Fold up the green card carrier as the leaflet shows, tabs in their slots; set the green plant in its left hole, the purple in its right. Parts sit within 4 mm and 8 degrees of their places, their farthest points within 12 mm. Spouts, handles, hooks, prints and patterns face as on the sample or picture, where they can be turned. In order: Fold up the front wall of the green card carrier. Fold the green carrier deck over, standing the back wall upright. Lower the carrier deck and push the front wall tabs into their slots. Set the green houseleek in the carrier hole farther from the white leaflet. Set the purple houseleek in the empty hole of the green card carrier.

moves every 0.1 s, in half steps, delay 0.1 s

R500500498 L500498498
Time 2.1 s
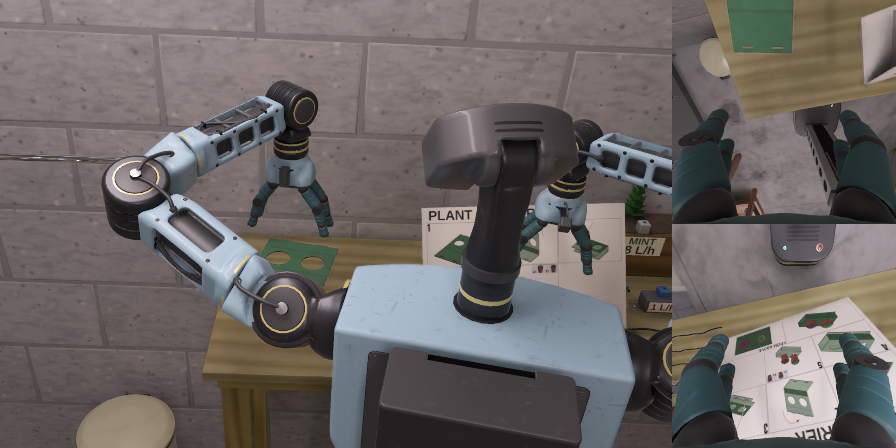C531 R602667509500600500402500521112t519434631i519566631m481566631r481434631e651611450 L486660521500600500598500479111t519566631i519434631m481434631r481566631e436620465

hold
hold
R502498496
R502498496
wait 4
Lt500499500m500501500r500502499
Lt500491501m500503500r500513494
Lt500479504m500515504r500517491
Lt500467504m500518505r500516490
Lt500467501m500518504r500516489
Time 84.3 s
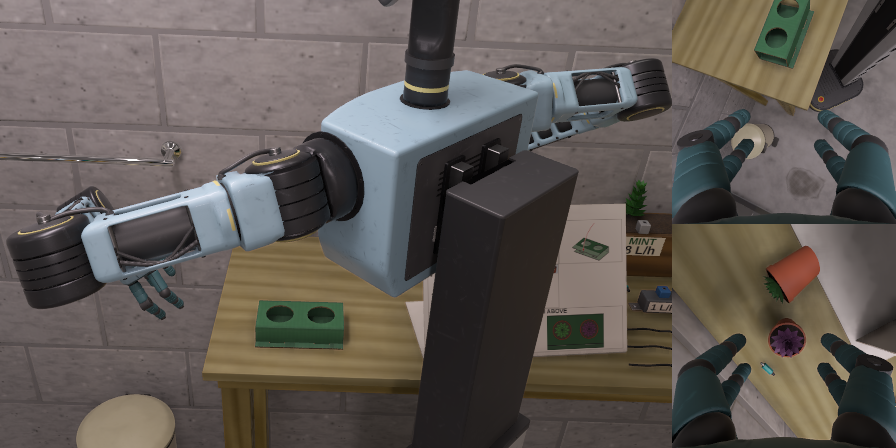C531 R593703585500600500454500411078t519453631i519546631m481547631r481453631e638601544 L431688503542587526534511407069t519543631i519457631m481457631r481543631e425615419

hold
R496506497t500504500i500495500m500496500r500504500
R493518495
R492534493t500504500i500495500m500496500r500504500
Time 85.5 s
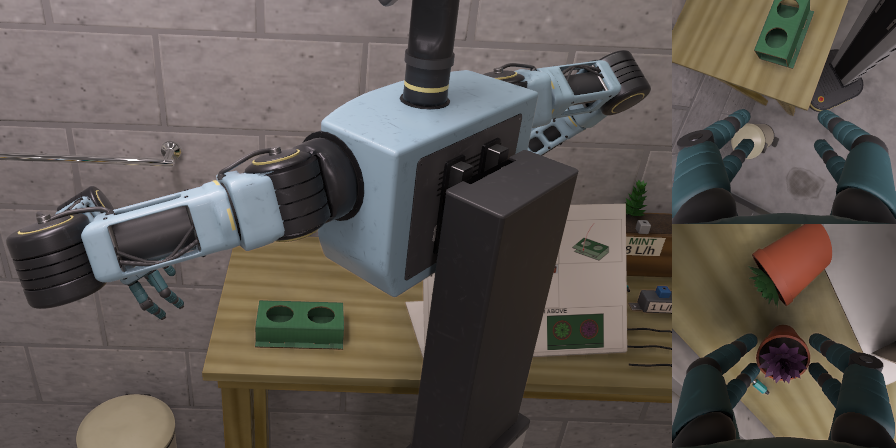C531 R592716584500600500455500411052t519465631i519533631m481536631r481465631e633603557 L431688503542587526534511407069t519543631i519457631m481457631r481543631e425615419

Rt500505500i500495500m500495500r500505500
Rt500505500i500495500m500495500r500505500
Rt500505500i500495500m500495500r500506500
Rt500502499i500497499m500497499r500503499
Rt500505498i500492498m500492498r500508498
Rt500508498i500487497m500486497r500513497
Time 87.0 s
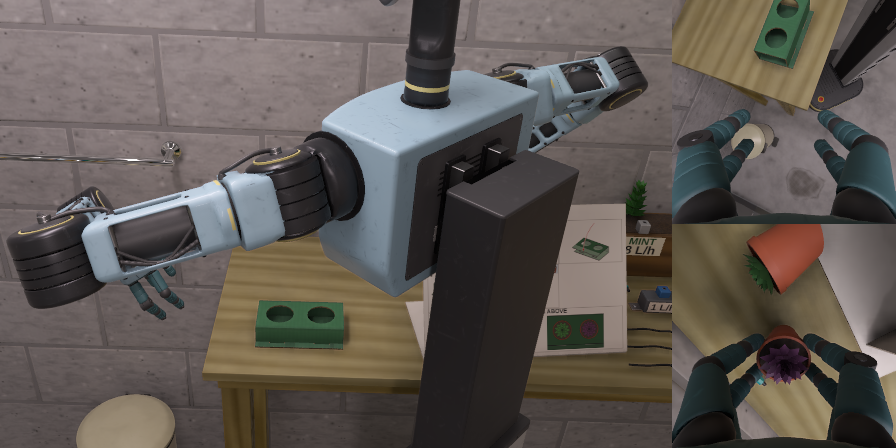C531 R587714584500600500455500411039t519472631i519528631m481530631r481470631e632601559 L431688503542587526534511407069t519543631i519457631m481457631r481543631e425615419

R403498503
R410500502
R430502499
R454506498
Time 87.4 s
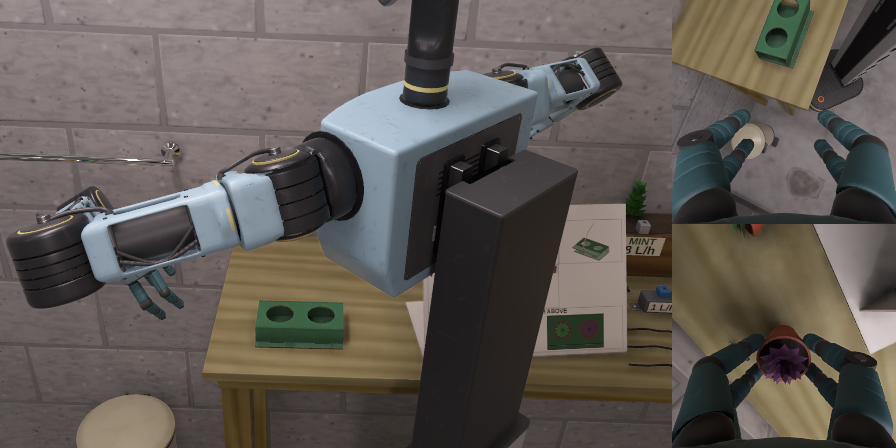C531 R571714585500600500455500411039t519472631i519528631m481530631r481470631e625605568 L431688503542587526534511407069t519543631i519457631m481457631r481543631e425615419

R474510497
R487514497
R495512498
hold
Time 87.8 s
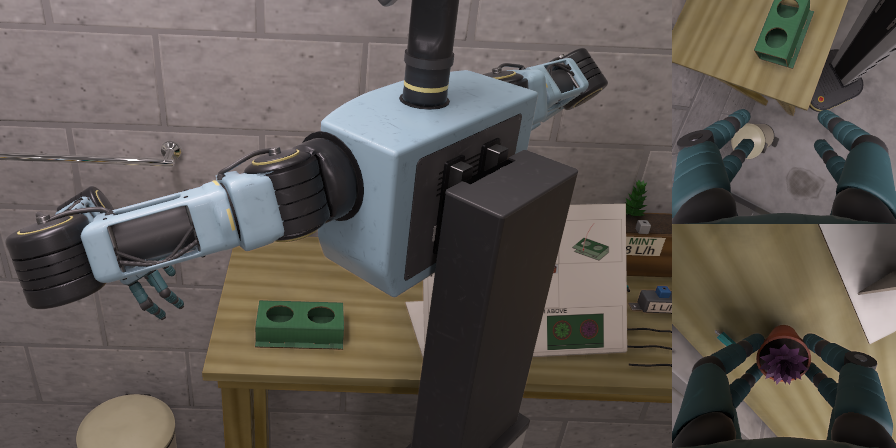C531 R566716585500600500455500411039t519472631i519528631m481530631r481470631e620607573 L431688503542587526534511407069t519543631i519457631m481457631r481543631e425615419

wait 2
R501496497t499506499i500490498m500490498r500511498
R501494497t500502500i500497500m500497500r500504500
R501486497t500499500i500501500m500501500r500499500
R501476497t500497500i500503500m500503500r500497500
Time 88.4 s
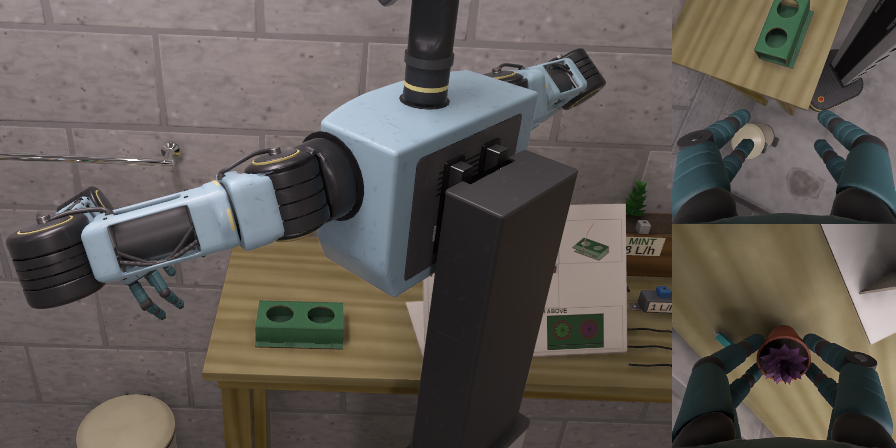C531 R566716585500600500455500411040t519472631i519528631m481530631r481469631e620607574 L431688503542587526534511407069t519543631i519457631m481457631r481543631e425615419

R501458497t500495500i500505500m500505500r500495500
R502442499500502500500t500482499i500518499m500517499r500483499
R509438500496512495500t500483500i500517500m500515500r500485500
R520440499489520492500t500489500i500512500m500510500r500490500
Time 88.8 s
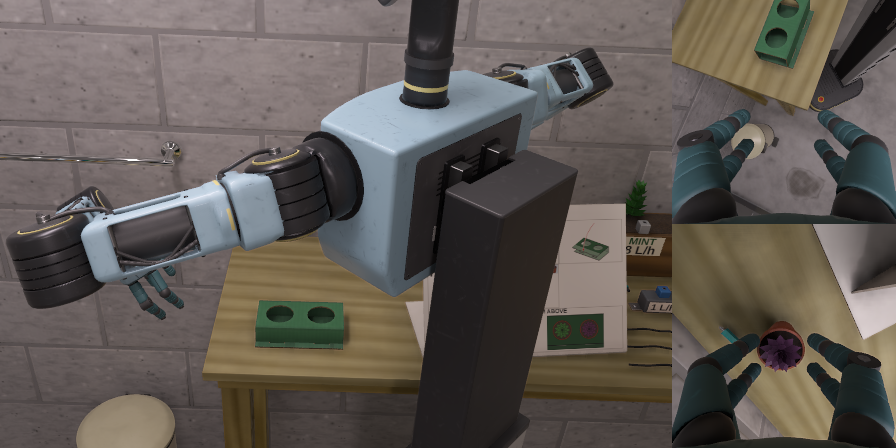C531 R566711585500600500454500411055t519464631i519535631m481537631r481463631e623606571 L431688503542587526534511407069t519543631i519457631m481457631r481543631e425615419

R539448498483530488500
R561456497480536486500
R581466496479538484500
R591472495480538483500
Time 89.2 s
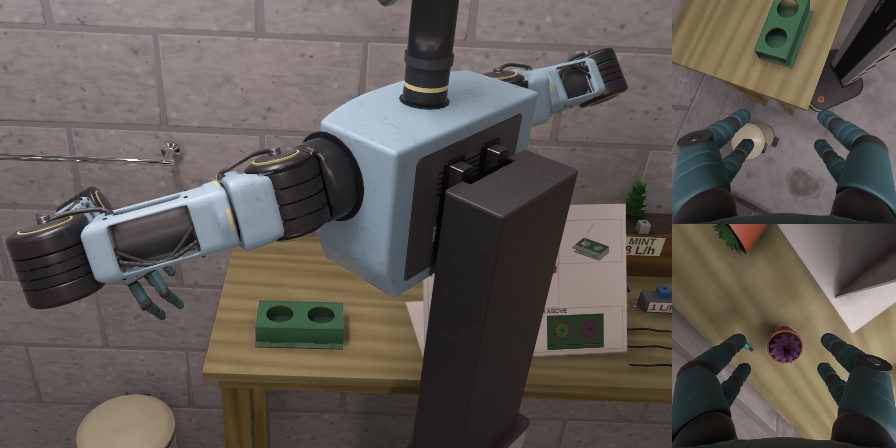C531 R570702585504600494444497417077t519453631i519547631m481547631r481453631e628603565 L431688503542587526534511407069t519543631i519457631m481457631r481543631e425615419

R593480490480538483500
R590488487480538481500
R585500483480540481500e514498478
R581508483478540482500
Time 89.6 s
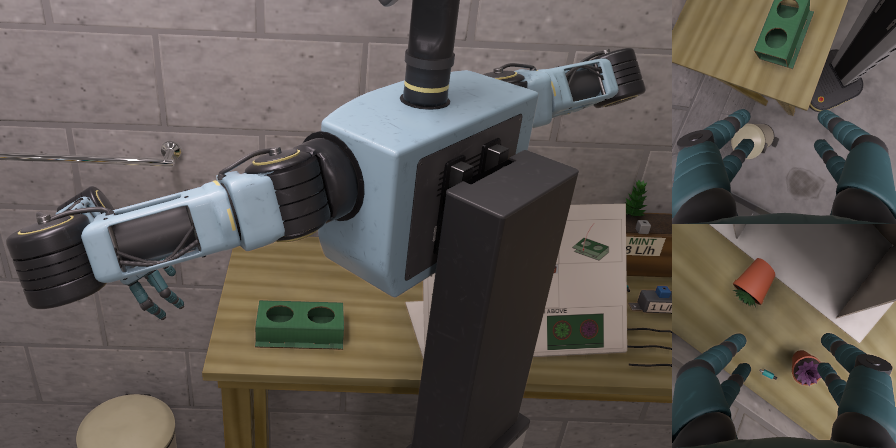C531 R587697583511597479425494434078t519453631i519547631m481547631r481453631e632601558 L431688503542587526534511407069t519543631i519457631m481457631r481543631e425615419

R579516479479540484500
R577522476480538483500
R575530472480536483500
R571534472483534484500
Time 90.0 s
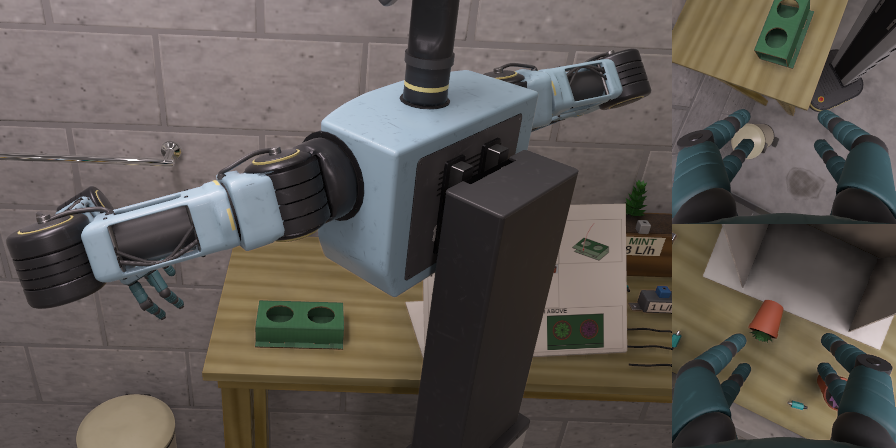C531 R600700580514592464411495454078t519453631i519547631m481547631r481453631e634601556 L431688503542587526534511407069t519543631i519457631m481457631r481543631e425615419

R557532474485528487500
R540524482491520491500
R522514489495510494500
hold
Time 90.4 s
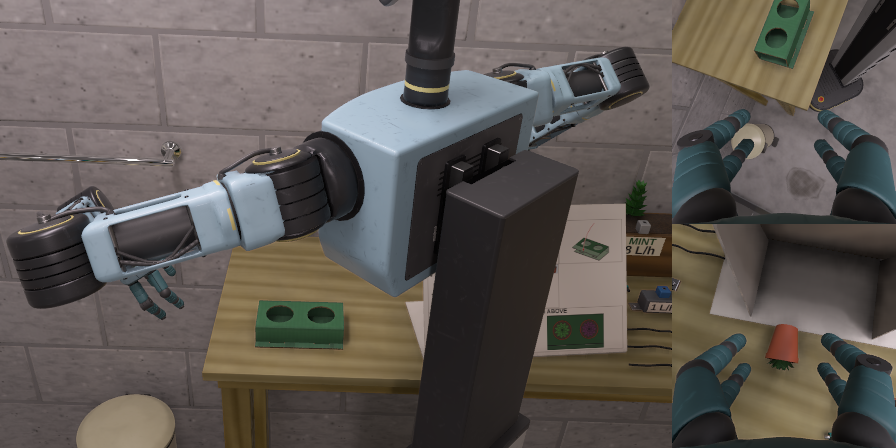C531 R610704576513588454405499470078t519453631i519547631m481547631r481453631e632601558 L431688503542587526534511407069t519543631i519457631m481457631r481543631e425615419

hold
hold
hold
hold
hold
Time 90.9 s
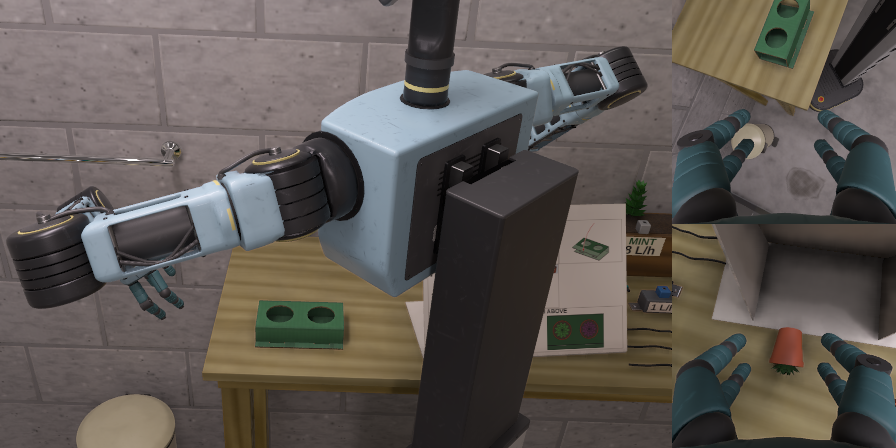C531 R612706575514587452404500472078t519453631i519547631m481547631r481453631e632601558 L431688503542587526534511407069t519543631i519457631m481457631r481543631e425615419

R499508498500506500500t499502500i500498500m500498500r500502500
R499518498500510500500t499506500i500492500m500492500r500508500
R496536497500518500500t500502500i500498500m500499500r500501500
R496548497501522502500t500506500i500493500m500493500r500507500
R497552499501520502500t500500501i500501500m500500499r500500499
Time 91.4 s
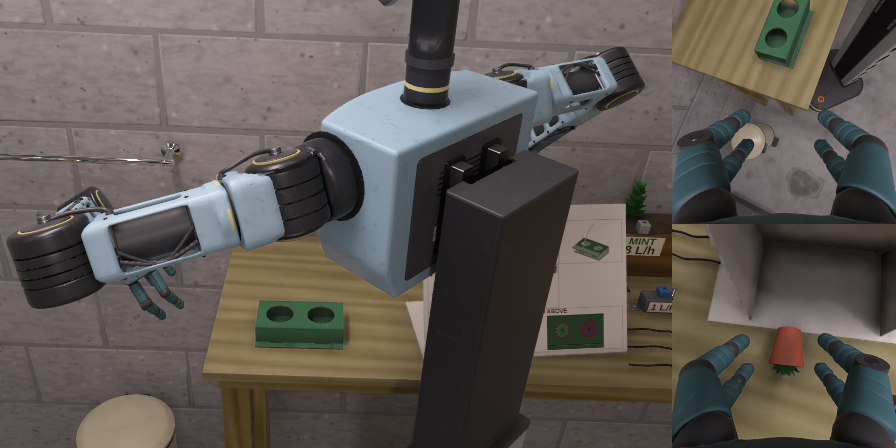C531 R611708575512586451403500477070t518457631i519543631m481543631r481457631e631602560 L431688503542587526534511407069t519543631i519457631m481457631r481543631e425615419

R500548500502514499500t500499500e472512543
R501544497t500498500i500502500m500502500r500498500e470510539
R500542496e469512537
R500538496e473514531
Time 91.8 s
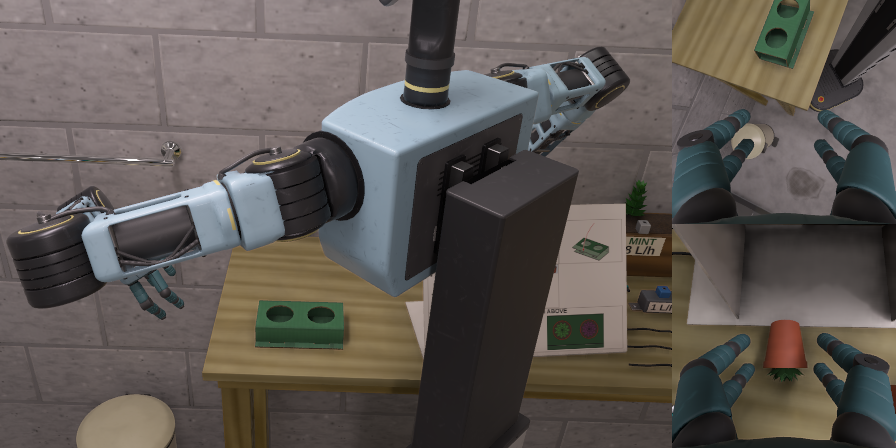C531 R611717575507586450401500487070t519457631i519543631m481542631r481458631e626604567 L431688503542587526534511407069t519543631i519457631m481457631r481543631e425615419

R500530496501500502500
R503520496
hold
R501502497
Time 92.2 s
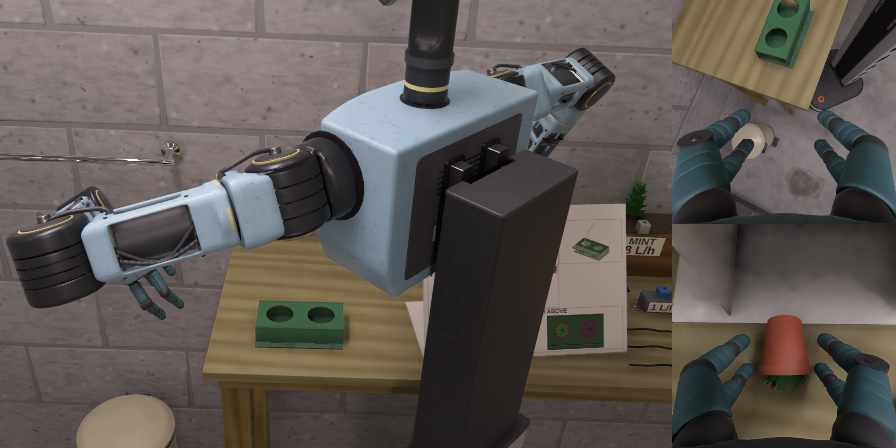C531 R611723575507587450401500487070t519457631i519543631m481543631r481457631e622607571 L431688503542587526534511407069t519543631i519457631m481457631r481543631e425614419

hold
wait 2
Rt500505500i500496500m500495500r500505500
hold
Rt500505500i500496500
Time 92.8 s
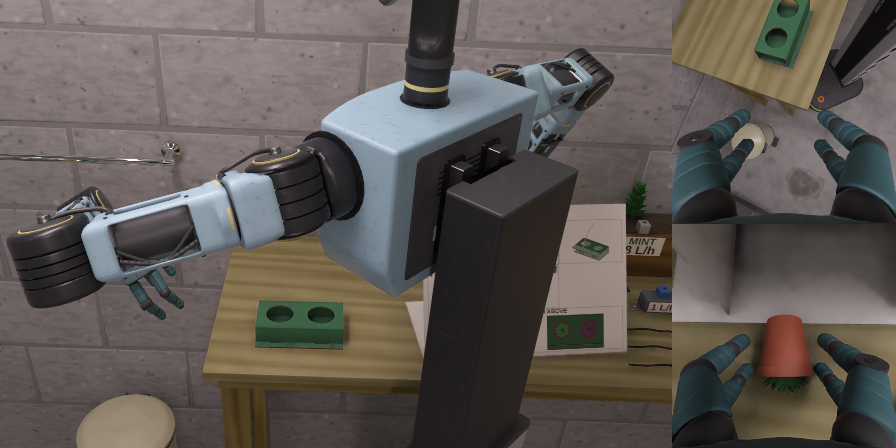C531 R611723575506587451401500487068t519458631i519542631m481542631r481458631e622607571 L431688503542587526534511407069t519543631i519457631m481457631r481543631e425614419

Rt500505500i500496500m500495500r500505500
Rt500505500i500495500m500495500r500505500
Rt500505500m500495500r500505500
Rt500505500i500495500m500495500r500505500
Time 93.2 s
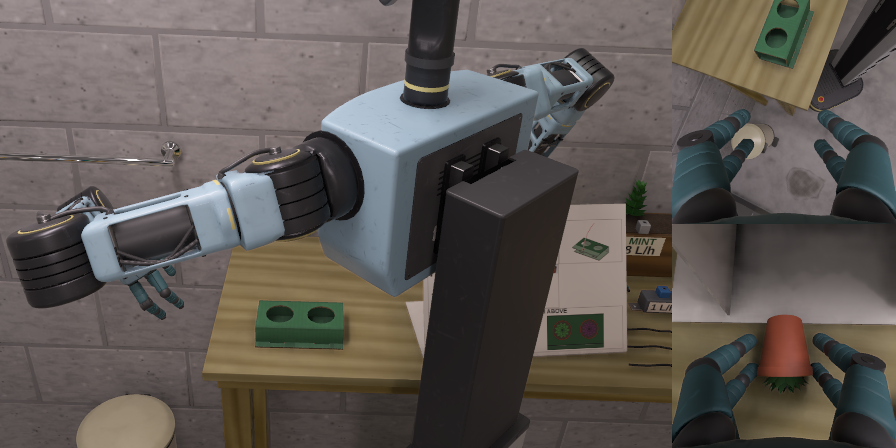C531 R611723575506587451401500487056t519465631i519537631m481536631r481464631e622607571 L431688503542587526534511407069t519543631i519457631m481457631r481543631e425614419

Rt500505500i500495500m500495500r500505500
Rt500505500i500495500m500500499r500500499
Rt500505500i500495500
Rt500505500i500494500
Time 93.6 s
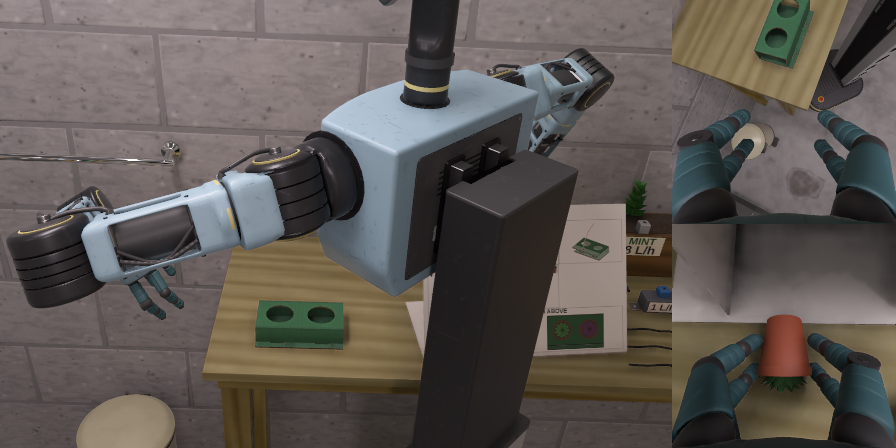C531 R611723575506587451401500487045t519471631i519532632m481534631r481466631e622607571 L431688503542587526534511407069t519543631i519457631m481457631r481543631e425614419

Rt500501499i500494499
Rt500502499i500496499m500496500r500503500
Rt500507498i500490497m500490499r500510499
Rt500512498i500485496m500484498r500516498
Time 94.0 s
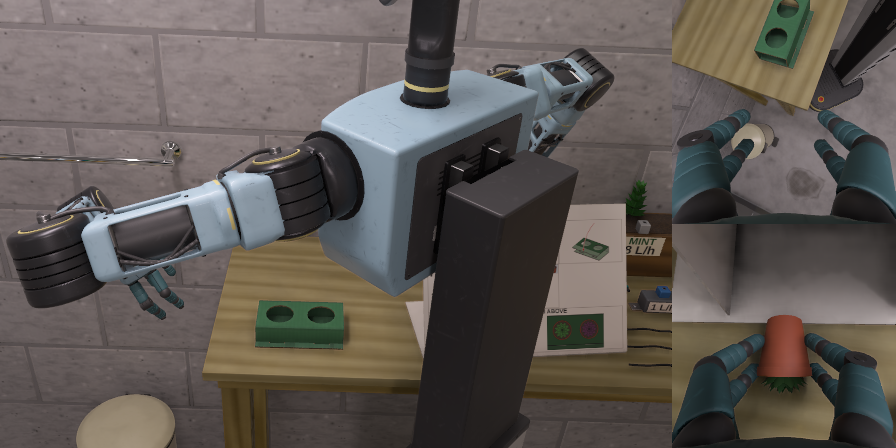C531 R611723575506587451401500487040t519473631i519528631m481534631r481466631e622607571 L431688503542587526534511407069t519543631i519457631m481457631r481543631e425614419

Rt500512497i500483495m500483497r500517497
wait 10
R501488497
R501474497
R501460497
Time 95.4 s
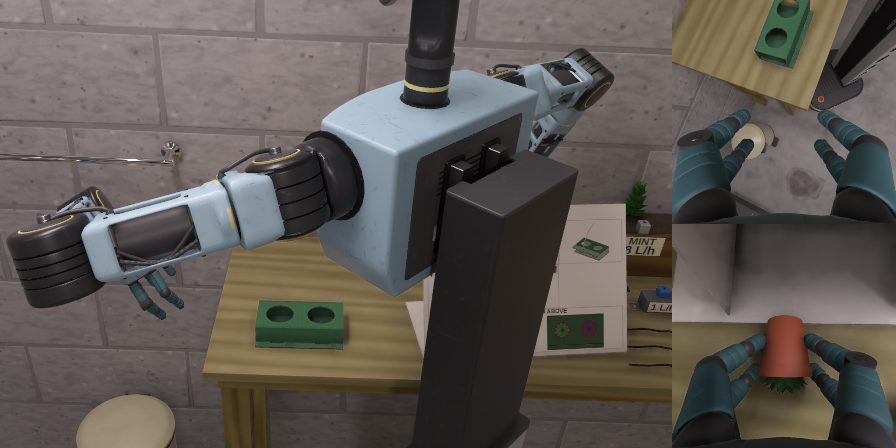C531 R611723575506587451401500487037t519475631i519528631m481533631r481468631e622607571 L431688503542587526534511407069t519543631i519457631m481457631r481543631e425614419

R500448500504496503500
R496434511509490509500
R491420522514484515500
R483410529518478522500
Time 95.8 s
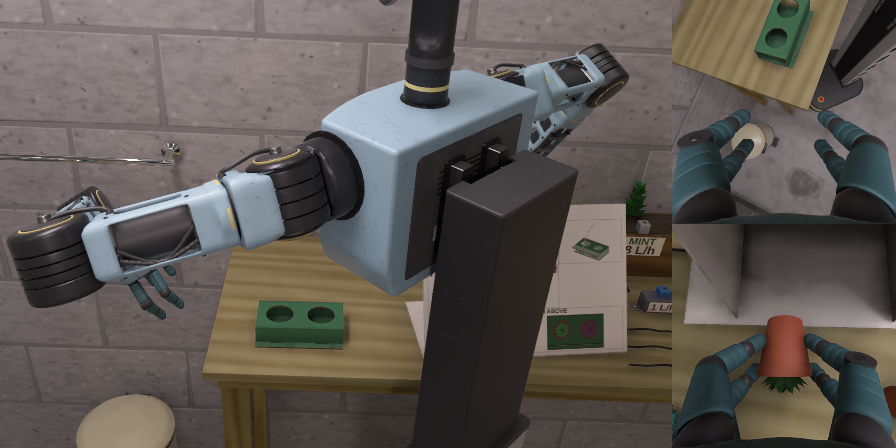C531 R611715575506588453401499485037t519475631i519528631m481533631r481468631e627602565 L431688503542587526534511407069t519543631i519457631m481457631r481543631e425614419

R469410528521474525500
R452416524523472529500
R432426520523470529500
R414436515523470529500
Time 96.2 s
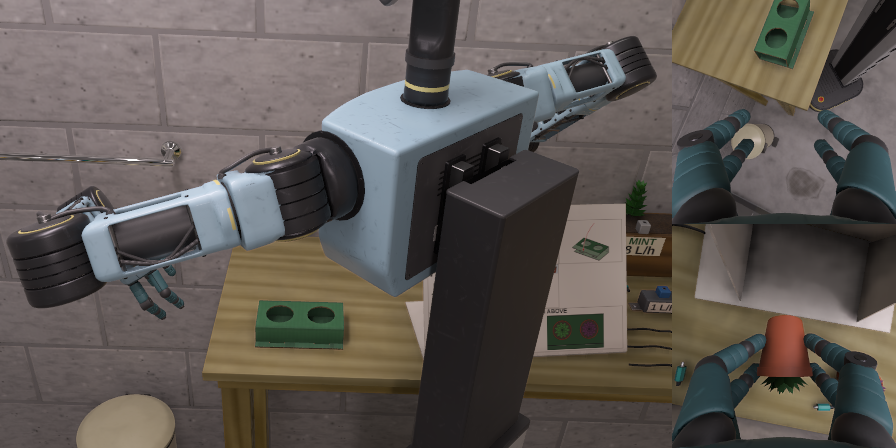C531 R606701580500593464405488471037t519475631i519528631m481533631r481468631e634595554 L431688503542587526534511407069t519543631i519457631m481457631r481543631e425614419

R401446515523470529500
R396460515524472531500
R395474514524472531500e502512499
R399488512524472531500e499518507
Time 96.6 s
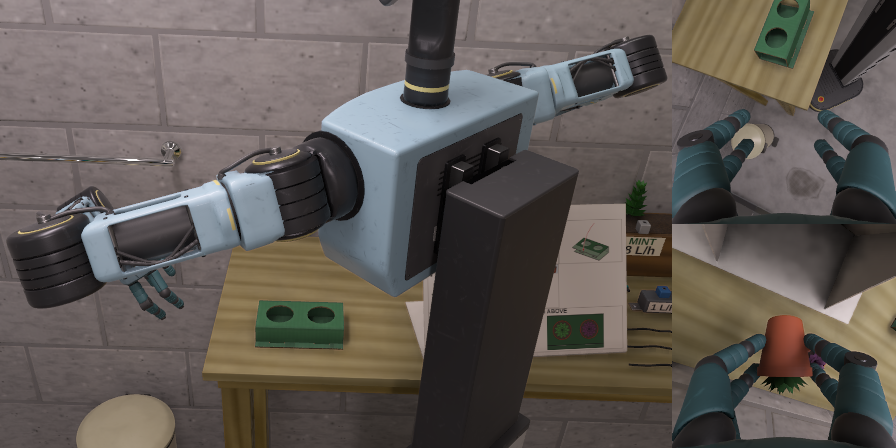C531 R590691584490596476415479452037t519475631i519528631m481533631r481468631e636593550 L431688503542587526534511407069t519543631i519457631m481457631r481543631e425615419

R400496509526470530500e495520516
R399502507527470531500e491522522
R395504505527470531500
R394506503525472532500
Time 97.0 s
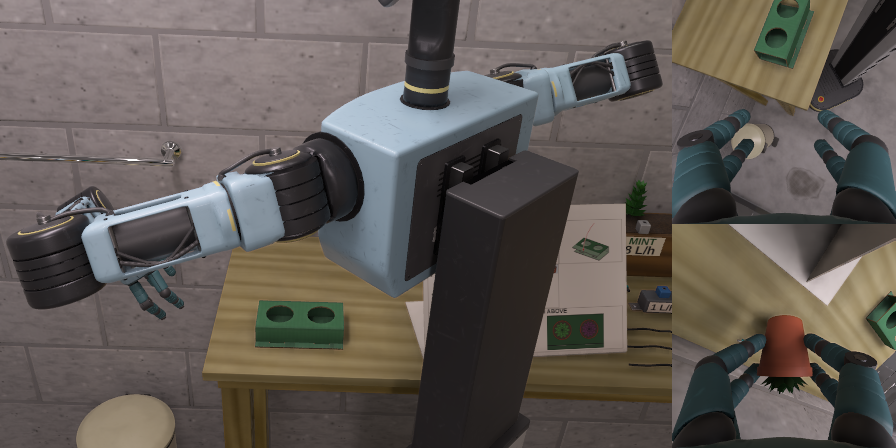C531 R573690586477596487429474435037t519475631i519528631m481533631r481468631e635596552 L431688503542587526534511407069t519543631i519457631m481457631r481543631e425615419

R395506500524470531500
R397506499524470531500
R396508497525472528500
R394512497522474527500
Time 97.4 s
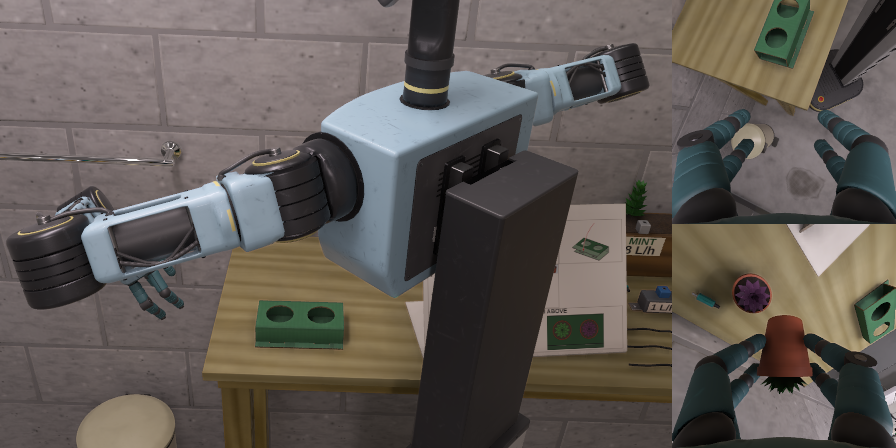C531 R555691587461592495446473420037t519475631i519528631m481533631r481468631e632599558 L431688503542587526534511407069t519543631i519457631m481457631r481543631e425615419

R391516496521476525500
R387520493521476525500
R388524490520478523500
R389528488520478523500
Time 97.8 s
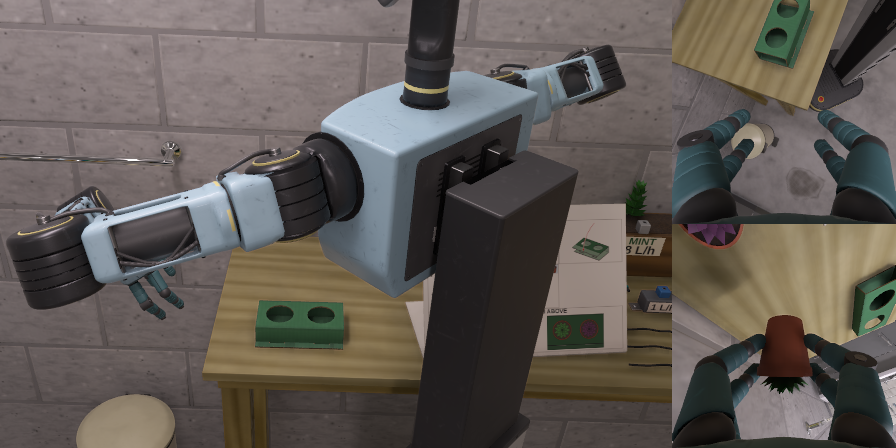C531 R536693587449586500462477410037t519475631i519528631m481533631r481468631e625603568 L431688503542587526534511407069t519543631i519457631m481457631r481543631e425615419

R391532487518478522500
R393538486518478522500
R395542485520476523500
R399550485521476525500
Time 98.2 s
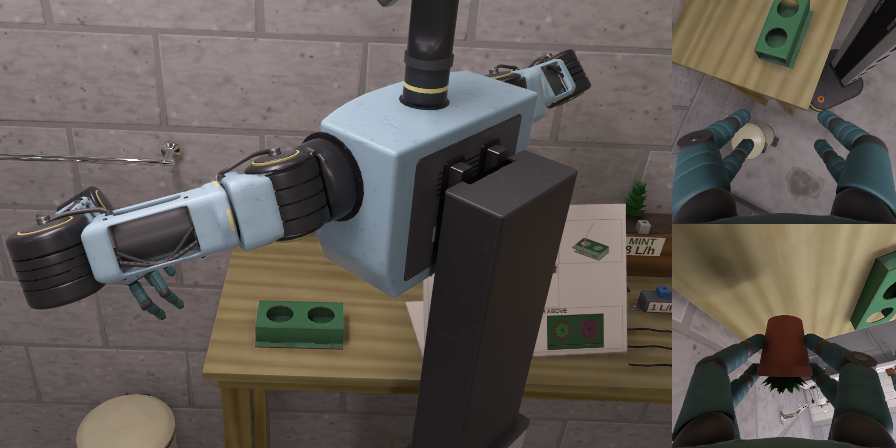C531 R519697586439579501475483405037t519475631i519528631m481533631r481468631e613610579 L431688503542587526534511407069t519543631i519457631m481457631r481543631e425615419

R408558485522474527500
R429562486521474525500
R453564490520476523500
R479558493515484517500
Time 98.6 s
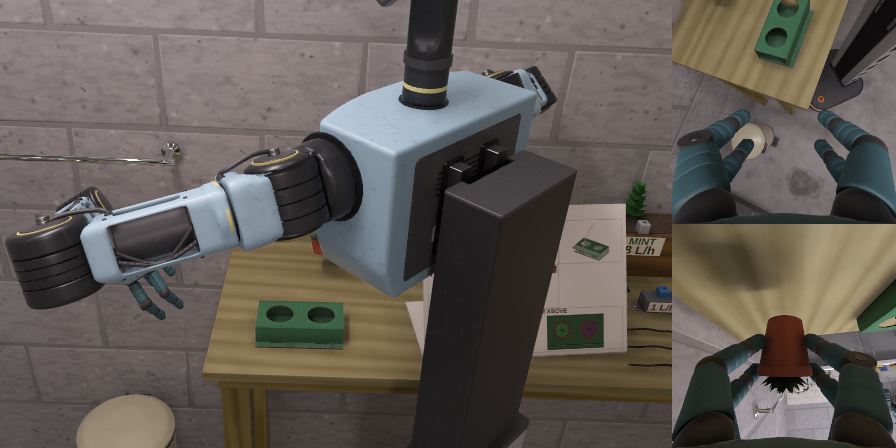C531 R500707584427568500494493400037t519475631i519528631m481533631r481468631e601622584 L431688503542587526534511407069t519543631i519457631m481457631r481543631e425615419

R496552495
R503544496504498505500
R504538498
R502528499
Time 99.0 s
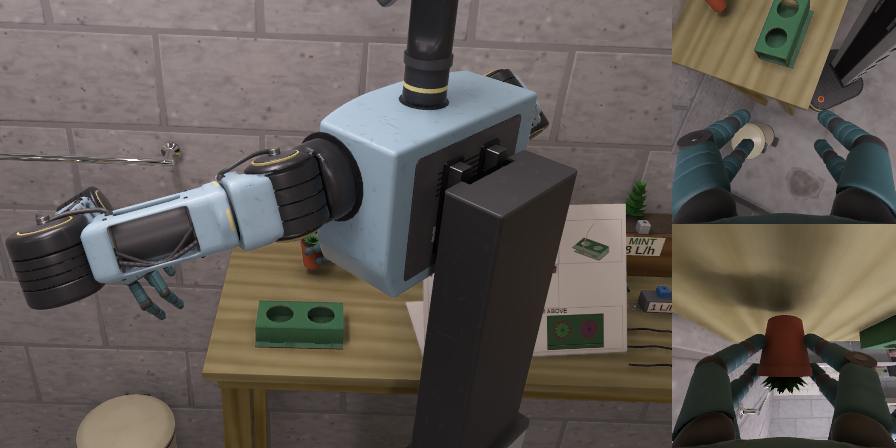C531 R497715583422563499501500400037t519475631i519528631m481533631r481468631e599632580 L431688503542587526534511407069t519543631i519457631m481457631r481543631e425615419

R502520499500500500500
R502512499
Rt500510498i500484496r500516496
hold
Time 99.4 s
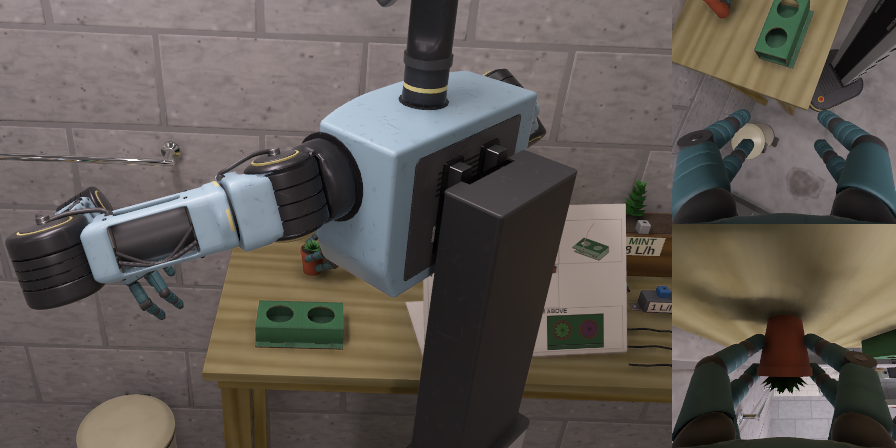C531 R497720583422562499501500400037t519475631i519528631m481533631r481468631e598635579 L431688503542587526534511407069t519543631i519457631m481457631r481543631e425615419

hold
Rt500507499i500488498m500487498r500512498
R502498499501500497500t500502499i500496499m500496499r500504499
R504488498501500488500t500499500i500501500m500501500r500499500
